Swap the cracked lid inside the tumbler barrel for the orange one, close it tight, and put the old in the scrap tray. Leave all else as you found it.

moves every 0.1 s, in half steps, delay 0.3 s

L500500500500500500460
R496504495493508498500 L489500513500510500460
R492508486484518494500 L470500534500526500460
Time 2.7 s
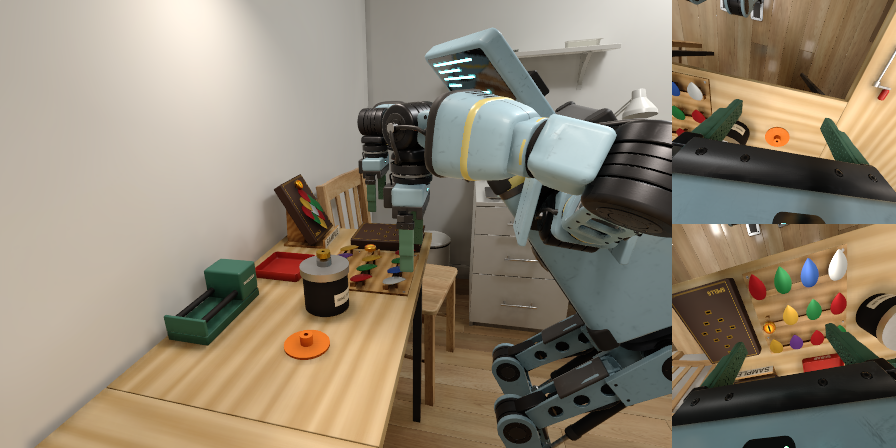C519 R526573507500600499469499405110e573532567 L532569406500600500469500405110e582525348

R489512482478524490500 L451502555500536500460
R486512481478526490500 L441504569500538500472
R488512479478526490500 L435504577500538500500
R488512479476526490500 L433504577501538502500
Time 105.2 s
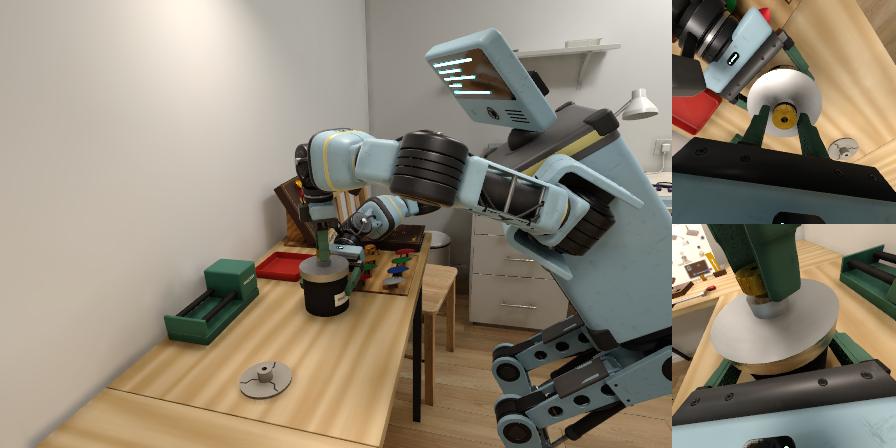C519 R489606452462535414408500540103e566584552 L490588455500600500529500404040e535529392

L500500500500392500500
L498500501501392502500e505486505
L500500500501392502500
L500500500500400500500
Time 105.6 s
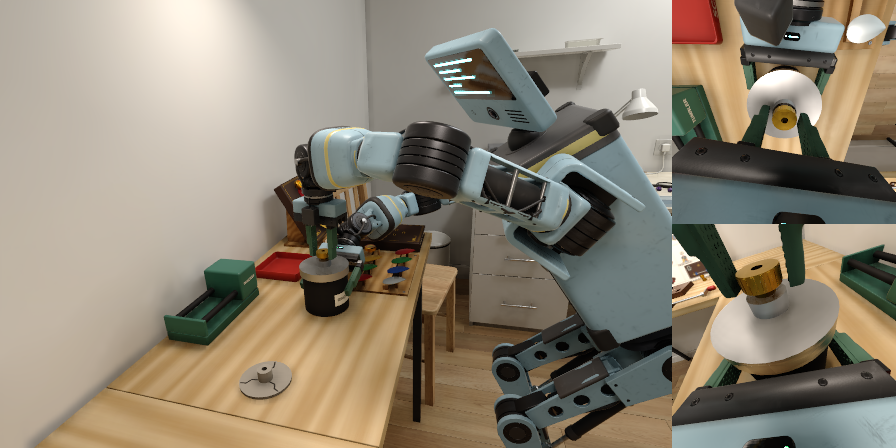C519 R489606452462535414408500540103e566584552 L490588455500600500590500456040e536526393

L500500500500438500500
L500500500500478500500
hold
L500500500500500500460
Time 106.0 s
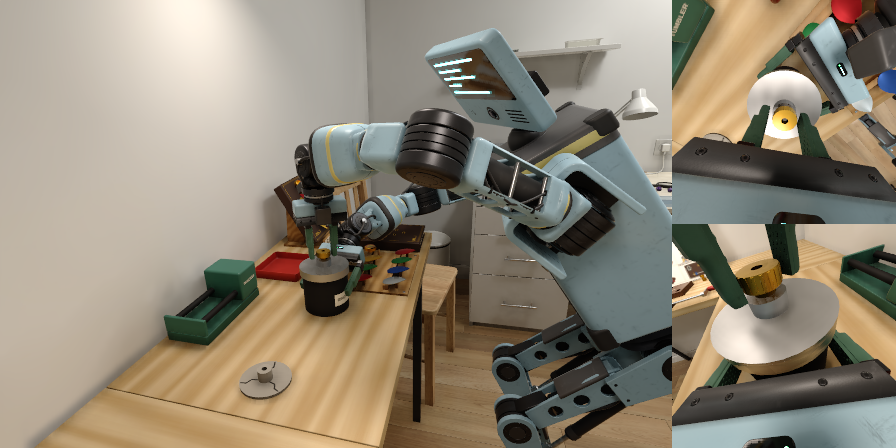C519 R489606452462535414408500540103e566584552 L490588455500600500596500529040e538522395

hold
hold
L498500499
hold
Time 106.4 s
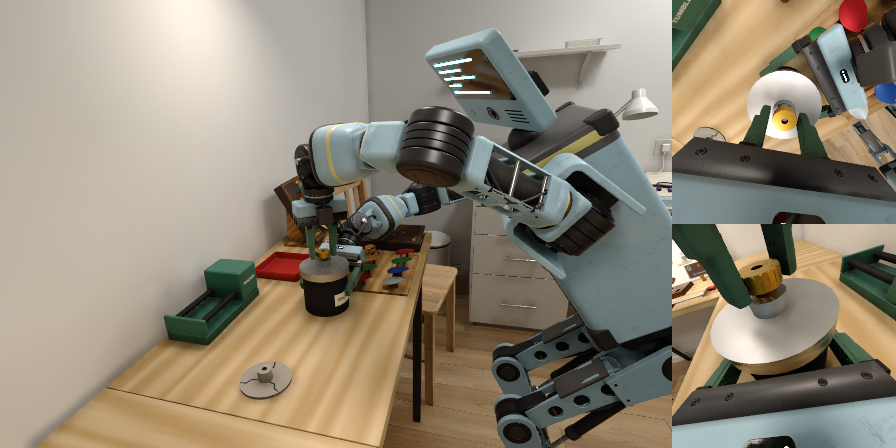C519 R489606452462535414409500540103e566584552 L490588455500600500594500534031e538521395

hold
L498500499500544500500
L498500499500590500500
L498500499500606500500
L498500499500606500500e491524490
L498500499500604500500
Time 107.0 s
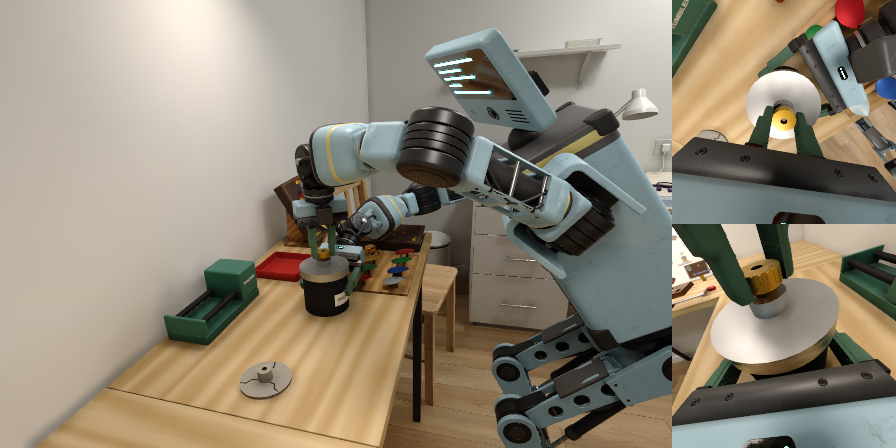C519 R489606452462535414409500540103e566584552 L491588455500600500598500521030e538522395

L498500499500606500500
L498500499500608500500
L496500499498606501500
L496500499498606501500e493520496
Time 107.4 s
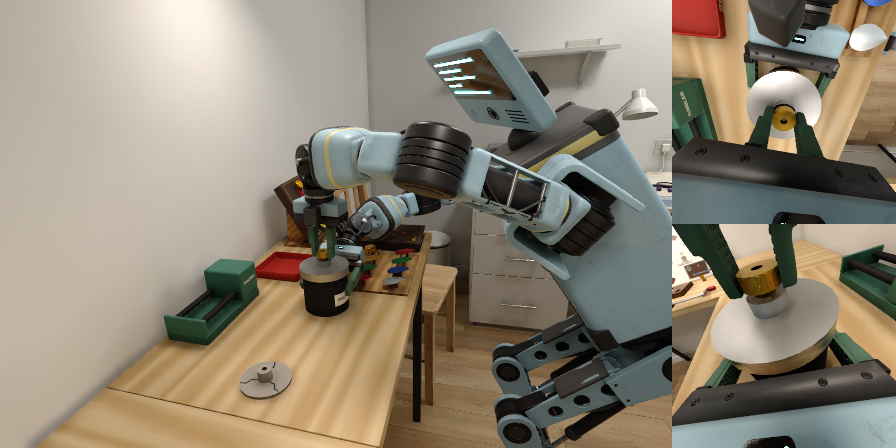C519 R489606452462535414409500541103e566584552 L491588455500600500584500446030e536526393

L496500499500606500500
L496500499500606500500
L496500499498606501500
L496500499500606500500
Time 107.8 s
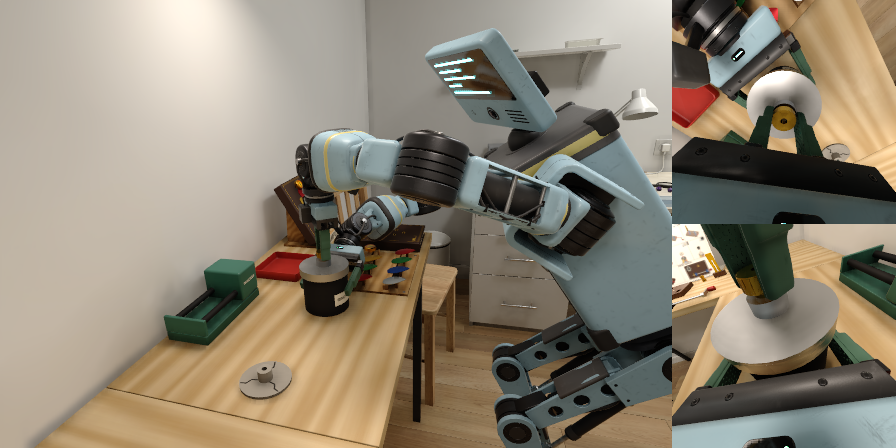C519 R489606452462535414409500541103e566584552 L491588455500600500519500402030e535530391

L496500501500606500500e495518495
L498500501501606502500
L498500501501606502500
L498500501500606500500
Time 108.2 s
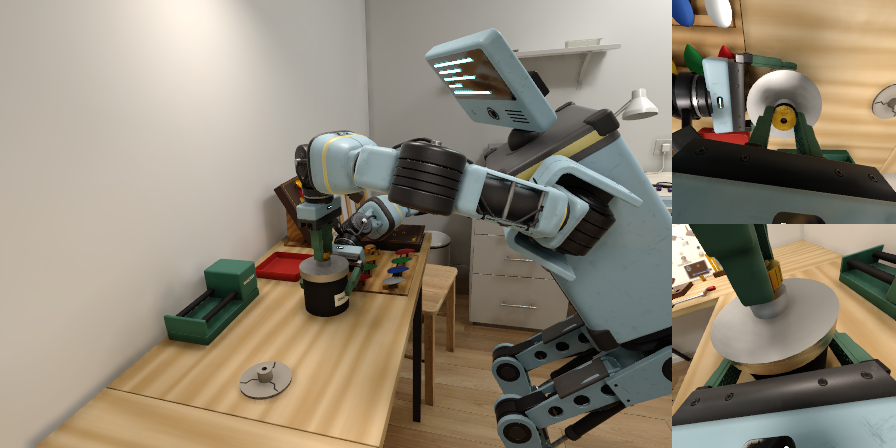C519 R489606452462535414409500541103e566584552 L491588455501600500443501418030e534532391

L498500501500606500500e496514499
L498500501500604500500
L498500501500604500500
L498500501500606500500
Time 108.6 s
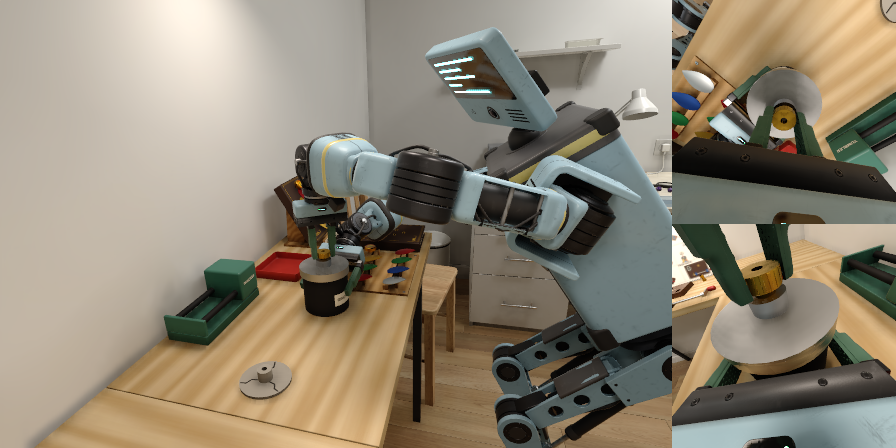C519 R489606452462535414409500541103e566584552 L491588455500600500401500484030e533535390

L498500501500606500500e496514499
L498500501500606500500
L498500501500600500500
L498500501500578500500
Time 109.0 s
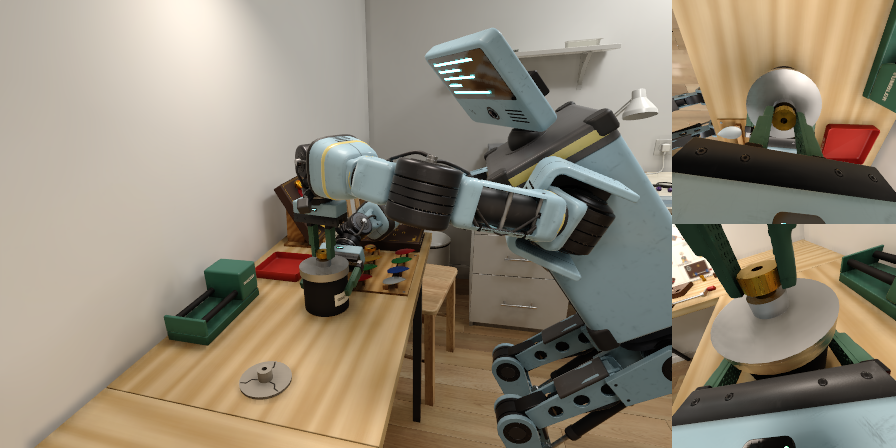C519 R489606452462535414409500541103e566584552 L491588455500600500420500560030e533537390

L498500501500552500500
L500500500500528500500
L500500500500512500500e498510499
hold
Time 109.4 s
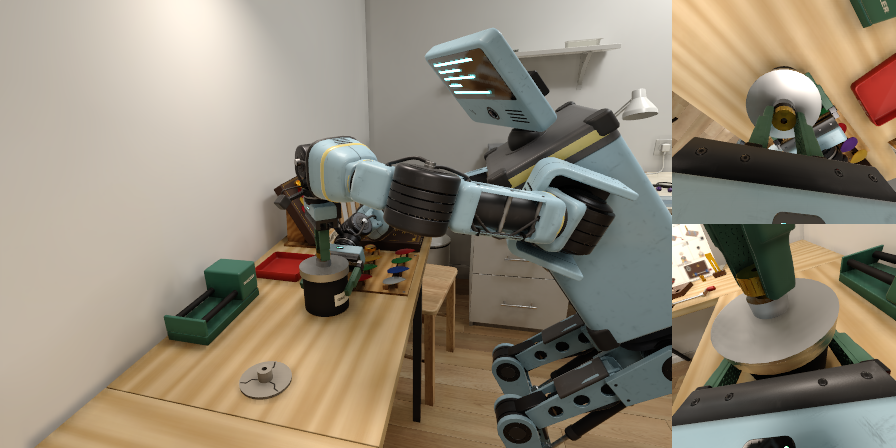C519 R489606452462534414409500541103e566584552 L490588455500600500477500597030e532539390

hold
L500500500500526500500
L500500500500548500500
L500500500500554500500
